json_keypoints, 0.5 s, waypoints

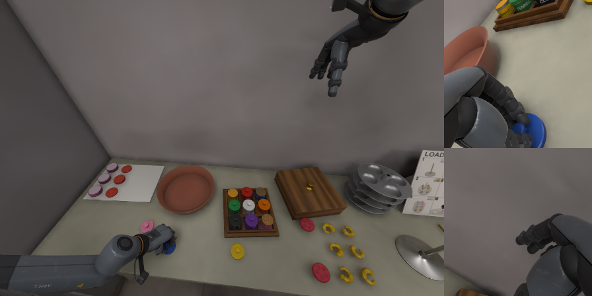R 577 -187 578, 0 0 -100, 100 0 0, 96, tips 17 -13 122, 29 106 123, 6 107 125, -18 107 121. L 308 250 24, 0 -1 -100, -89 46 0, 7, tips 17 -34 123, 24 -58 124, 6 -58 124, -13 -40 65. Base. Camera 133 12 725, 73 10 -67, 14 -99 0
{"right": {"points": [577.2, -187.0, 698.1, 519.2, -187.0, 578.1, 635.2, -187.0, 578.0], "thumb": [16.8, -12.7, 121.9], "index": [29.1, 106.0, 123.5], "middle": [5.6, 107.0, 124.6], "ring": [-18.0, 106.8, 121.1]}, "left": {"points": [308.0, 250.6, 144.3, 295.6, 256.2, 24.3, 320.0, 243.6, 24.3], "thumb": [17.1, -33.7, 122.8], "index": [24.5, -57.9, 124.0], "middle": [5.6, -57.5, 124.1], "ring": [-13.1, -40.1, 64.5]}, "base": [0.0, 0.0, 0.000]}

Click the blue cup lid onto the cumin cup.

{"right": {"points": [577.2, -187.3, 698.1, 519.2, -187.3, 578.1, 635.2, -187.3, 578.1]}, "left": {"points": [310.4, 247.6, 170.9, 301.4, 251.6, 50.9, 319.2, 242.3, 50.9], "thumb": [19.9, -57.6, 113.9], "index": [23.5, -46.3, 119.3], "middle": [5.6, -46.1, 118.6], "ring": [-13.2, -40.2, 59.7]}}
